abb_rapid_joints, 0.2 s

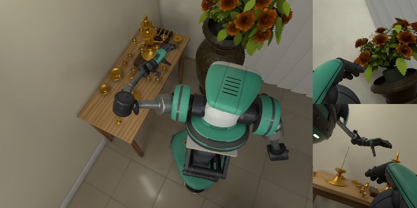R joints -19 29 3 134 113 -73 -60, 246 -58 882, -20 78 -59, 24 62 75, 96, tips 15 -12 123, 21 106 124, 4 106 125, -13 107 122, -28 104 102. L joints 56 131 -65 134 50 38 61, 405 313 1065, 55 -58 -60, -63 19 -76, 96, tips 15 12 123, 21 -106 124, 4 -106 125, -13 -107 122, -28 -104 102. Torso joints 199. Base. Camera -394 157 2022, 42 17 -89, 21 -97 -9
T_ROB_R: MoveAbsJ [-19.0,29.2,3.1,134.0,112.6,-73.5,-59.9], vmax, fine, tool0;
T_ROB_R: g_MoveTo 96.0;
T_ROB_R: Set_thumb [15.0,-12.0,123.1];
T_ROB_R: Set_index [21.1,105.7,124.2];
T_ROB_R: Set_middle [4.0,106.3,125.3];
T_ROB_R: Set_ring [-12.5,106.7,121.6];
T_ROB_R: Set_little [-28.1,104.4,102.2];
T_ROB_L: MoveAbsJ [55.7,131.1,-65.4,133.8,50.1,38.0,60.7], vmax, fine, tool0;
T_ROB_L: g_MoveTo 96.0;
T_ROB_L: Set_thumb [15.1,12.0,123.1];
T_ROB_L: Set_index [21.1,-105.7,124.2];
T_ROB_L: Set_middle [4.0,-106.2,125.3];
T_ROB_L: Set_ring [-12.5,-106.9,121.5];
T_ROB_L: Set_little [-28.1,-104.4,102.2];
Set_torso [198.6];
Set_base [0.0,0.0,0.0];

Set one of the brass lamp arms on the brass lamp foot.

T_ROB_R: MoveAbsJ [-18.9,29.2,3.0,133.9,112.6,-73.4,-59.8], vmax, fine, tool0;
T_ROB_L: MoveAbsJ [55.6,131.0,-65.4,133.7,50.1,38.0,60.8], vmax, fine, tool0;
Set_base [25.7,-0.5,0.1];
